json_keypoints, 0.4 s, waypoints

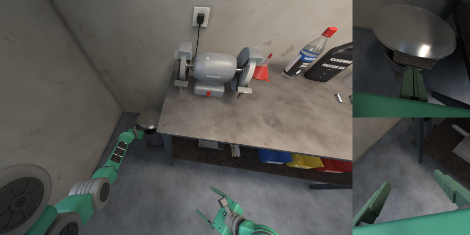R 327 -64 679, -8 60 -79, 99 14 0, 104. L 322 576 417, 59 33 -74, 49 -87 0, 0. Base. Head 49 58. Camera 245 52 1329, 35 41 -85, 76 -65 0
{"right": {"points": [337.4, -136.1, 773.9, 266.0, -72.8, 678.3, 388.7, -54.9, 678.9]}, "left": {"points": [251.5, 536.0, 505.6, 327.2, 566.8, 417.1, 317.4, 584.3, 417.1]}, "base": [0.0, 0.0, 0.000], "head": [0.863, 1.007]}

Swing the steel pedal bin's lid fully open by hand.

{"right": {"points": [337.9, -135.6, 774.0, 266.7, -72.2, 678.4, 389.4, -54.4, 679.1]}, "left": {"points": [293.4, 560.9, 589.0, 371.8, 593.4, 503.6, 362.1, 610.8, 503.7]}}
